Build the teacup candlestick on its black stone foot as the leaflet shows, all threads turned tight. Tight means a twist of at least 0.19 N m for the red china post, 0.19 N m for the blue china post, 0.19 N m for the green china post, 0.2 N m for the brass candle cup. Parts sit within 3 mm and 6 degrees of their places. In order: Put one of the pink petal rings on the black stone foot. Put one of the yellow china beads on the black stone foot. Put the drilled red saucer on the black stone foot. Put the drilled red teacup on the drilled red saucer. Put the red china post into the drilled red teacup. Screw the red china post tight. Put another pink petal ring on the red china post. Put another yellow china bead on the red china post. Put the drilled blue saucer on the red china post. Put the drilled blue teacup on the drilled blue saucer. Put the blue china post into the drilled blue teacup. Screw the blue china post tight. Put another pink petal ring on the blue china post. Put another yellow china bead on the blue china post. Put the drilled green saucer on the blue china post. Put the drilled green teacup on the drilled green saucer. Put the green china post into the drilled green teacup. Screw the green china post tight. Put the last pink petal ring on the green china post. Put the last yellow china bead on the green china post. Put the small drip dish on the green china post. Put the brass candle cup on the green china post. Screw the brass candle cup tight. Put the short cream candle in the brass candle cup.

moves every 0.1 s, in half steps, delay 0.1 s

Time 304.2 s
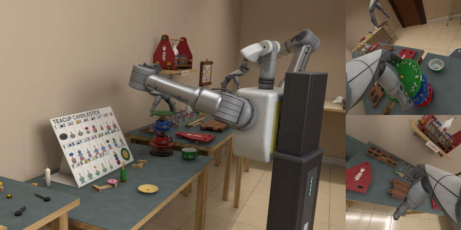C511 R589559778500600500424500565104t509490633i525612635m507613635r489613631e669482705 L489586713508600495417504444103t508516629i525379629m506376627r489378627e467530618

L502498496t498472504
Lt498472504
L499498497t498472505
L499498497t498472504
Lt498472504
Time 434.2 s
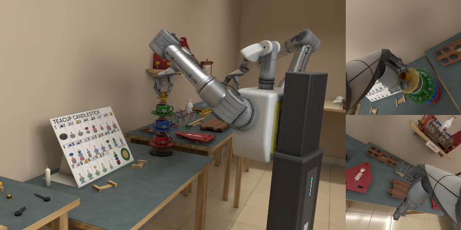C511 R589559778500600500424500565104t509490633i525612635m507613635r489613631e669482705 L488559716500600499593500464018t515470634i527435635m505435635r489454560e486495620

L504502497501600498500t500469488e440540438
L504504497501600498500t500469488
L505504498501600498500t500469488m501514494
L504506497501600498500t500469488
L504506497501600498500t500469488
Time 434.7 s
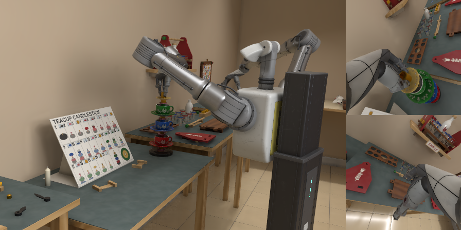C511 R589559778500600500424500565104t509490633i525612635m507613635r489613631e669482705 L488559716499600499528500404018t515470634i526435635m506435635r489454560e472505605

L504506497499600497500t500469488
L504506497497600496500t500468488
L506506496496602498500t500468488m499513494e501564564
L505506496498602499500t500468488i496516494
L505504496498602499500t500468488
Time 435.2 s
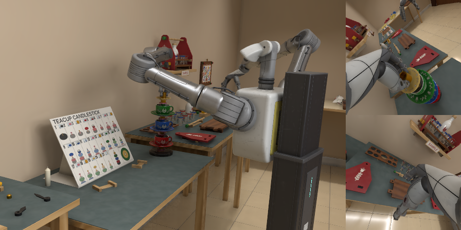C511 R589559778500600500424500565104t509490633i525612635m507613635r489613631e669482705 L488559716499600501441500419019t515471634i527436635m508435635r489454560e466521611

L505504496496602498500t500468488
L505506496496600498500t500468488
L505506494496572498500t500468488e561504587
L505506496496534500500t500468488
Lt500468488
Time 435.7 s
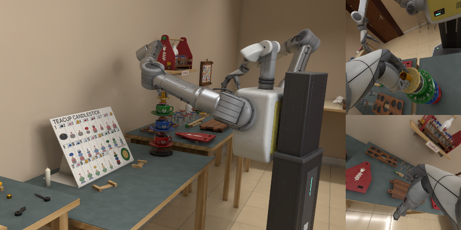C511 R589559778500600500424500565104t509490633i525612635m507613635r489613631e669482705 L489559716501600502401501489019t515471634i526435635m508435635r489454560e478528634

Lt500468488
Lt500471490i497515495m499512496
L503504495t500486497i499507498m499505498
L503500495497498501500t500501500i500499500m500500499
L504500497497490501500m500499500
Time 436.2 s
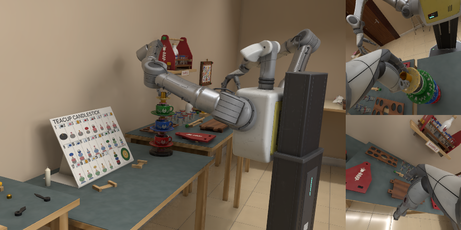C511 R589559778500600500424500565104t509490633i525612635m507613635r489613631e669482705 L489559716500600501400500493020t515471634i527435635m507435635r489454560e479528635

L504500497496478500500
L500500496496450500500t500499500i500499500m500499500
L500500496498416499500t500500499i500498500m500498500e444490417
L501498494500396500500t500503500i500493500m500493500r500501502
L502496492503390499500t499504500i499491500m500492500r500501505
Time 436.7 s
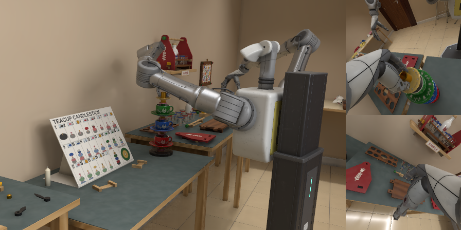C511 R589559778500600500424500565104t509490633i525612635m507613635r489613631e669482705 L488559716500600498414499450025t515474634i526432635m507432635r489454560e472527626

L503496495503390499500t500502500i499494500r500502508e480442411
L502498496503390499500t500499500r500502507
L502498496503390499500t501497500r500501505
L502498496503392499500r500501503
L502498496502392501500r500500502e540428505
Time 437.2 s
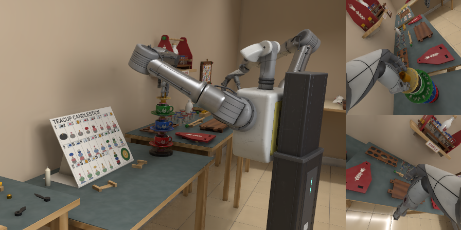C511 R590559778500600500424500565104t509490633i525612635m507613635r489613631e669482705 L489559716501600499495499400033t514475634i525425635m507425635r489456569e468511605

L499498497502390501500
L499496497502388501500r500500501
L501498498501388503500e569454567
L499496497499388502500
L499496497498388504500
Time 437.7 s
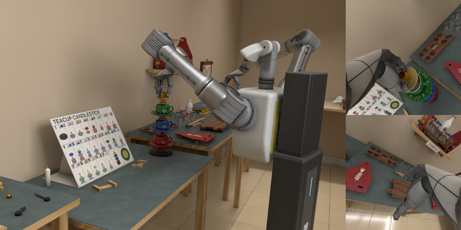C511 R589559778500600500424500565104t509490633i525612635m507613635r489613631e669482706 L489560716502600501581499441033t515474634i525425635m507425635r489457571e481496612

L500496496498390504500e585484593
L500496496498390504500
L502494496498390504500
L502498496496390503500e587524594
L502498496497420501500e576516570
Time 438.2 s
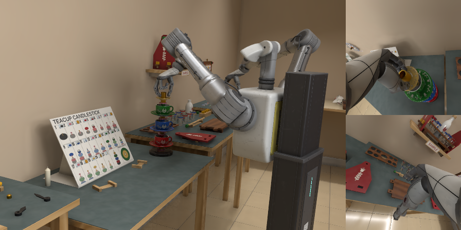C511 R589559778500600500424500565104t509490633i525612635m507613635r489613631e669482705 L489559716501600502593499536033t515474634i525425635m507425635r489457571e500493633

L505494496499464502500
hold
hold
hold
hold
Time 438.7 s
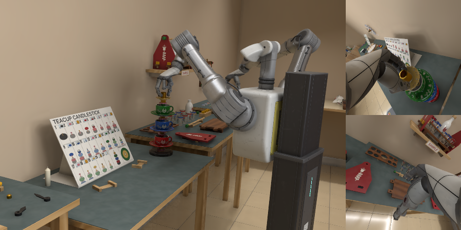C511 R589559778500600500424500565104t509490633i525612635m507613635r489613631e669482705 L489559715500600502581499558033t515474634i525425635m507425635r489457571e510494641

L501500498
L499500497
hold
hold
hold
L499496497i500501500
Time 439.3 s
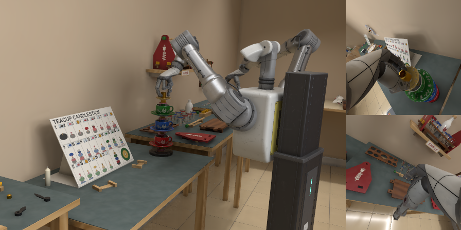C511 R589559778500600500424500565104t509490633i525612635m507613635r489613631e669482705 L489559716500600501581500558033t515474634i525425635m507425635r489457571e510494642

L497494496t501497500i500504500m499504500
L498496495500508500500t501493500i500508500m499507500
L498498495500522500500t502490500i500510500m500510500
L499498497500556500500t502490500i500503500m500505500
L499500497500588500500t500496499i499504499m500502499
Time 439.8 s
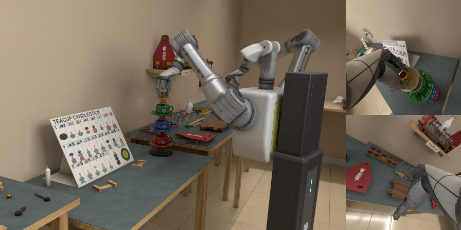C511 R589559778500600500424500565104t509490633i525612635m507613635r489613631e669482705 L488559716500600501588500548022t515469635i526431636m507432636r489457571e509493640

L499502497503606499500t501484494i498509496m500507496r500500498e434476419
L499504497501610498500t503473489i498516494m499513493r500500497
L501504498501610498500t503469487i498517494m499514493r500500497
L501504498501612498500t503469488m499514494r500500497e417522417
L501504498501612498500t503470488r500500497
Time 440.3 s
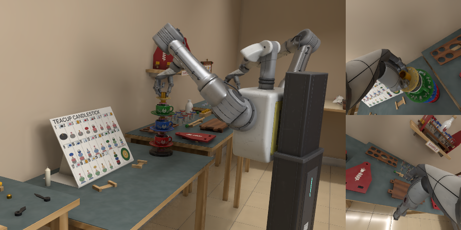C511 R589559778500600500424500565104t509490633i525612635m507613635r489613631e669482705 L488559716500600500590500456019t516467633i526432635m506432634r489457568e492489620

L501504498501610498500t503470488r500500497
L501504498502610496500t503470488i497517494r500500497e435554447
L501504498502610496500t503470488r500499497
L503504499501608498500t503470488r500499497e443586489
L500504500501606498500t503470488
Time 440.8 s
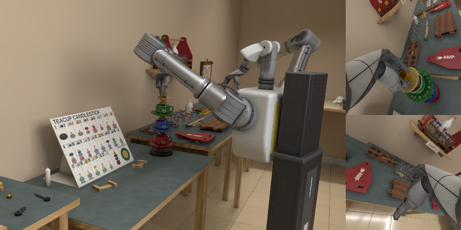C511 R589559778500600500424500565104t509490633i525612635m507613635r489613631e669482706 L488559716500600499510499401018t516467634i527432635m505432634r489456563e474500604

L501504498499606497500t503470488r500499498
L503504499497610496500t503470488
L503504499497612496500t503470488r500499499
L504504497497612496500t503470488r500498499
L504504497499612497500t503470488e557534617
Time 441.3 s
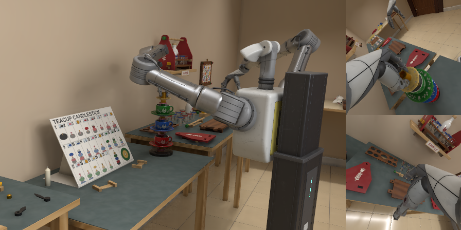C511 R589559778500600500424500565104t509490633i525612635m507613635r489613631e669482705 L488559716499600499423499436018t516468634i527433635m505433634r489455561e468522615

L505504498498606499500t503470488
L506504496496572498500t502470488e567502588
L505504496496530498500t502470488
Lt503469488m501512495
Lt503469488
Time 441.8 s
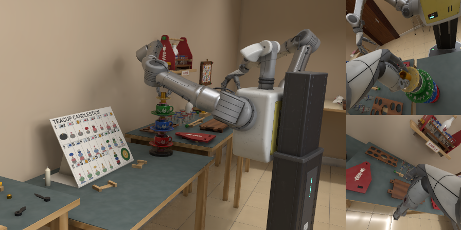C511 R589559778500600500424500565104t509490633i525612635m507613635r489613631e669482705 L488559716500600500400500493018t516468634i527433635m505433634r489453560e480526635

Lt502475491i497513496m500510496
L505500496t501490498i499505499m499504499
L505498496498498499500t500501500i500499500m499500500
L504498497498488499500
L502498496500474500500i500499500m500499500
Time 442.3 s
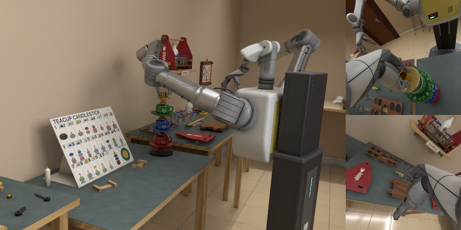C511 R589559778500600500424500565104t509490633i525612635m507613635r489613631e669482705 L488559716500600499400500492022t515471634i527432635m506433635r489453560e480526636

L500498496500442500500t500499500i500499500m500498500
L500498496500410500500t500501500i500497500m500497500e444482408
L501498494500394500500t500503500i500494500m500495500r500501503
L501498494503390499500i499495500m501495500r500501505e467448402
L502496496503390499500t500501500r500501506
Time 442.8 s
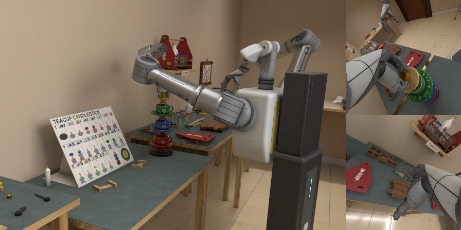C511 R589559778500600500424500565104t509490633i525612635m507613635r489613631e669482705 L488559716499600497428498431029t515473634i527427635m506428635r489454562e470522618

L501498498503390499500r500501506e513414435
L501498498503392499500i499499500r500501505
L502496496504394500500r500502504
L500498496504394502500r500502503
L499498497502392501500m500499501e561434531
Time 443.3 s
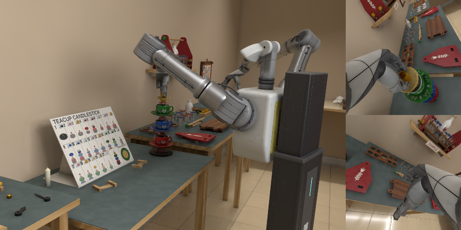C511 R590559778500600500424500565104t509490633i525612635m507613635r489613631e669482705 L489559716502600499517499402032t515474634i526425635m507426635r489456570e474500604

L498498499502390501500
L498496499501390503500e577454569
L499496497500390504500
L499494497498388504500
L499496497499388502500e588494597
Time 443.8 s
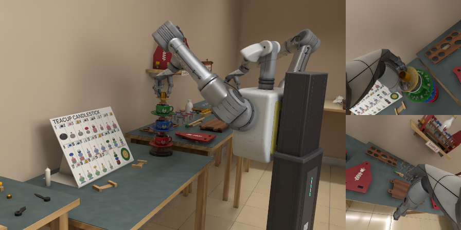C511 R589559778500600500424500565104t509490633i525612635m507613635r489613631e669482705 L488560716502600501592499460032t515474634i525425635m507425636r489457571e491487616

L499498497499390502500
L502496496498390504500
L502496496496392503500
L504496497497426501500
L504498497497468501500
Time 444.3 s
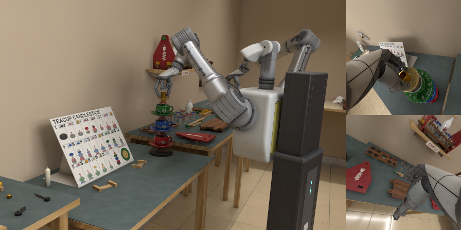C511 R589559778500600500424500565104t509490633i525612635m507613635r489613631e668482705 L488559716500600502585499553032t515474634i525425635m507425636r489457571e510491638

hold
hold
hold
hold
L499498497t500497500i500502500m500504500
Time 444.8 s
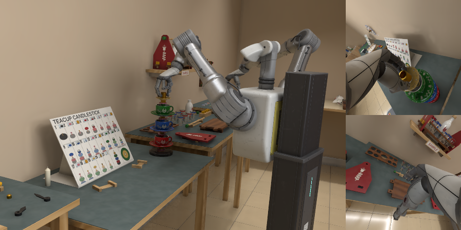C511 R589559778500600500424500565104t509490633i525612635m507613635r489613631e669482705 L488559716500600501581500558032t515474634i525425635m507425636r489457571e512493642

L500496496502502501500t501494500i500506500m500507500e505498503
L500494496502508501500t501491500i500509500m500510499e504494497
L500496496500522500500t502490500i500511500m500506499e495490488
L499500497500556500500t500499500i500500499m500501500
L499502497500590500500t501487496i499504498m500506497r500499498
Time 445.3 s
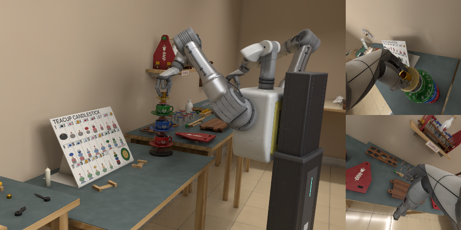C511 R590559778500600500424500565104t509490633i525612635m507613635r489613631e669482705 L488559716499600501588500548021t515469635i526431636m507431636r489457571e512491640

L500502496501606498500t502475491i498510496m500512495r500500497e434474419
L499502497501610498500t504467487i498515495m499516493r500500497
L499504497501610498500t503469487r500500497e419504413
L499504497501612498500t503468487i497516495m499516493r500500497
L501504498501612498500t503468487r500500497e414534422
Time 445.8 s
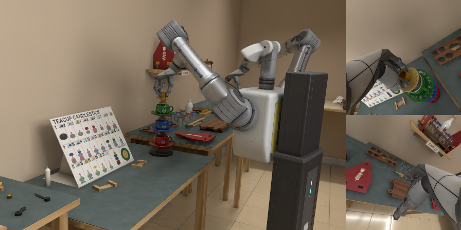C511 R589559778500600500424500565104t509490633i525612635m507613635r489613631e669482705 L488559716500600500589500455019t516467634i526431635m505432635r489456567e495486620

L501504498502610496500t503469487r500500497
L501504498502608496500t503469487r500499497e431552447
L501504498501606498500t503469487r500499497
L502504501501606498500t503469487r500499497e428602488
L500504500499606497500t503469487r500499498e430628514
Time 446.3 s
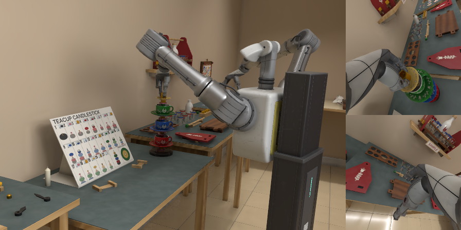C511 R589559778500600500424500565104t509490633i525612635m507613635r489613631e669482706 L488559716500600499512499401019t516467634i525432635m505432635r489456563e477496604

L497506496499606497500t503468487
L501504498499610497500t503468487i498515495r500498499
L503504499497612496500t503468487
L503504499497612496500t503468487
L504504497497612496500t502468487m501514494e557536617
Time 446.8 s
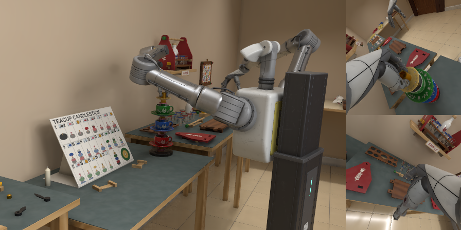C511 R589559778500600500424500565104t509490633i525612635m507613635r489613631e669482705 L488559716499600499424499435019t516468634i526432635m505433635r489453560e467523614

L504504497498608499500t502468487e579510622
L505504496498576499500t502468487
L505504496t502468487
Lt502468487
L503504495497502501500t502467487
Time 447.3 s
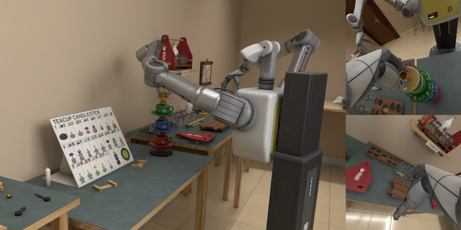C511 R589559778500600500424500565104t509490633i525612635m507613635r489613631e669482705 L488560716500600500400500493019t515468634i526433635m507433635r489453560e480527635

Lt502468487
Lt502468487
Lt502472490i498512496m500512495
L505502496498498499500t500488497i499505498m500505498
L505500496t500501500i500499500m499500500
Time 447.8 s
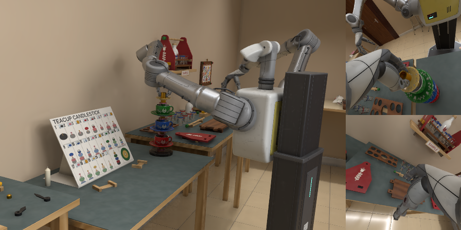C511 R589559778500600500424500565104t509490633i525612635m507613635r489613631e669482705 L488560716499600499400499494019t515468634i526433635m507433635r489453560e480526636

L503498495500490500500m500499500
L502498496500476500500i500499500m500499500
L500498496500446500500t500499500i500499500m500499500e460492446
L500498496500414500500t500501500i500497500m500498500
L501498494501394498500t499504499i500493500m500494500r500501502e446468396
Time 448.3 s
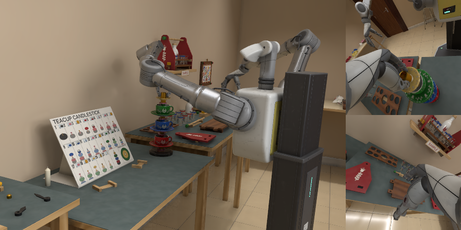C511 R589559778500600500424500565104t509490633i525612635m507613635r489613631e669482705 L488559716499600498406498466024t515472635i526431635m506431635r489453560e476526630

L500498496503390499500m500494500r500502505
L502498496503390499500t500502500i499497500r500501506e487432412
L502498496503390499500t500499500r500501506
L502498496503392499500r500501505
L502498496503394499500t500499500r500502504e544412480
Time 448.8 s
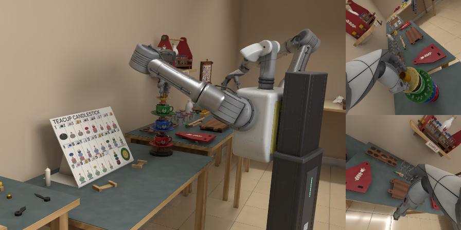C511 R590559778500600500424500565104t509490633i525612635m507613635r489613631e669482705 L488560716501600498477498403033t514474634i525425635m506425635r489455567e469510606

L499498497503394499500r500501503
L499498497502390501500
L499498497501390503500e567444550
L498496499501390503500
L498496499501388503500e582464580
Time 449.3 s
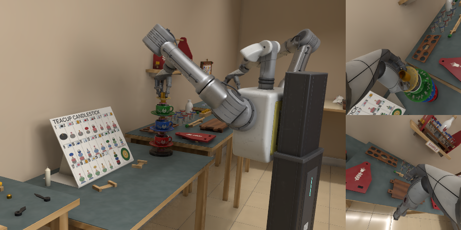C511 R589559778500600500424500565104t509490633i525612635m507613635r489613631e669482705 L488560716503600500567498426032t515474634i525425635m506425635r489456571e482491608

L499498497500388504500
L499496497498390504500
L499496497499390502500e583510596
L502496496499388502500
L502498496496390503500
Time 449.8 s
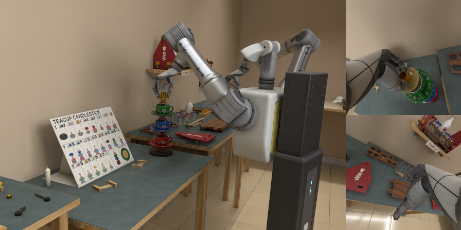C511 R589559778500600500424500565104t509490633i525612635m507613635r489613631e669482705 L488560716501600503599498517032t515474634i525425635m506425635r489456571e503487629

L504498497497422501500
L504498497497464501500
hold
L501498494
hold
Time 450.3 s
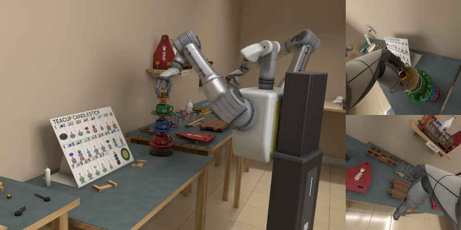C511 R589559778500600500424500565104t509490633i525612635m507613635r489613631e669482705 L488559716500600501581500559032t515474634i525425635m506425635r489456571e512493642

hold
L501496498t500498500i500501500m500502500
L500494496500502500500t501495500i500505500m500506500
L500496496500508500500t501492500i500508500m500509500
L500498496500522500500t502490500i500510500m500511500
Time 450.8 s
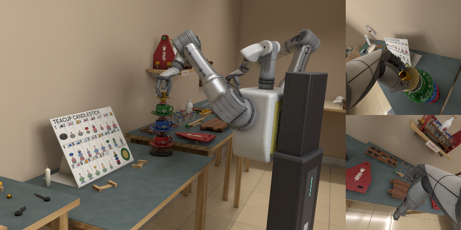C511 R589559778500600500424500565104t509490633i525612635m507613635r489613631e669482705 L488559716500600501582500558026t515471634i525428635m506428635r489456571e512493642

L499500497502556501500t500496499i500500499m500501499e477474461
L499502497503590499500t501483494i499505497m500505496r500500498
L500502496501606498500t503472489i498510496m500510494r500500497
L499502497500610500500t503470488i498513496m500512494r500500497e426488417
L498504499500610500500t503471489i498515496m500514494r500500497
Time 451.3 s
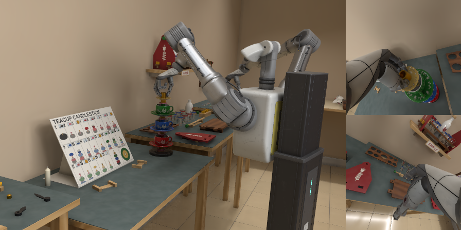C511 R590559778500600500424500565104t509490633i525612635m507613635r489613631e669482705 L488560716500600500600500494020t516467633i525430635m506431634r489456569e503487629

L499504497501610498500t503471488r500500497e417518417
L498504499502610496500t503471488r500500497
L500504500502610496500t503471488r500500497e420546432
L500504500501610498500t503471489r500499497
L503504499501608498500t503471489r500499497
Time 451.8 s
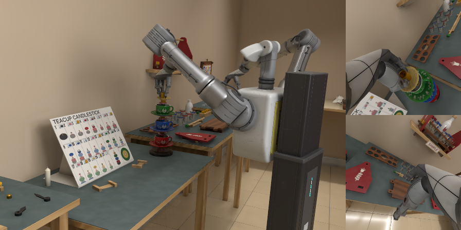C511 R589559778500600500424500565104t509490633i525612635m507613635r489613631e669482706 L488560715500600499549499413019t516467633i526431635m507431634r489456564e482491608

L502504501501606498500t503471488e435590487
L502504501499604497500t503471488r500499498e434624511
L501504498499606497500t503471488
L501504498499610497500t503470488r500499499
L504504500497612496500t503470488r499499499
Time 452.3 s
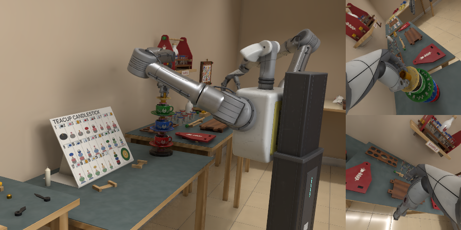C511 R589559778500600500424500565104t509490633i525612635m507613635r489613631e669482706 L488560716499600499456499410019t516467633i526431635m507432634r489455561e467515606

L505504498497612496500t503470488
L505504498497612496500t503470488m499513495e557536617
L506504496496610498500t503470488e582510621
L506504496498576499500t503470488
L506504496498534499500t503470488
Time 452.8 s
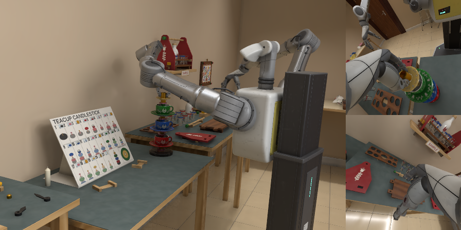C511 R589559778500600500424500565104t509490633i525612635m507613635r489613631e669482705 L488560716500600500401500487019t516468634i526432635m506432634r488454560e476527631

Lt503470488
Lt503470488
L505504496t503470488
L505502496t501484496i499507498m500506498
L505500496498498499500t500499500i500501500m500501500
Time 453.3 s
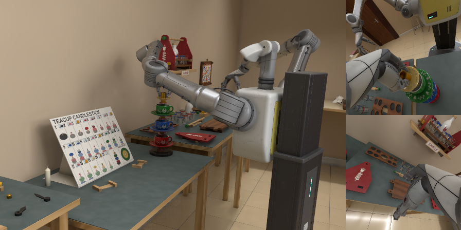C511 R589559778500600500424500565104t509490633i525612635m507613635r489613631e669482705 L488560716500600500400500494019t516468634i526432635m506432634r488454560e480527636

L505498496498492499500t500501500i500499500m500499500
L505500496498480499500
L502500496500456500500t500499499i500498500m500498500
L500498496500422500500t500499499i500498500e447486423
L500498496500400500500t500501499i500496500m500496500
